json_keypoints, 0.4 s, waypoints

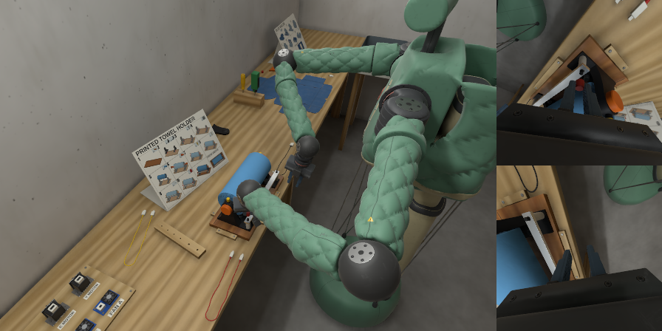R 397 230 123, 18 0 -98, -98 1 -18, 29. L 503 466 125, 19 -33 -93, 86 50 0, 16. Base. Camera 152 1201 1098, 32 -67 -67, -91 -42 -1
{"right": {"points": [375.0, 230.0, 240.5, 421.3, 230.2, 127.1, 372.7, 230.6, 118.0]}, "left": {"points": [480.4, 505.3, 236.6, 518.2, 475.0, 125.3, 487.4, 457.0, 125.5]}, "base": [0.0, 0.0, 0.000]}

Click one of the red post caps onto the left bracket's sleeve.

{"right": {"points": [374.2, 230.1, 240.7, 420.7, 230.4, 127.3, 372.0, 230.8, 118.2]}, "left": {"points": [478.5, 503.3, 228.6, 509.8, 469.3, 117.4, 492.1, 459.0, 117.4]}, "base": [0.1, 0.0, -0.001]}
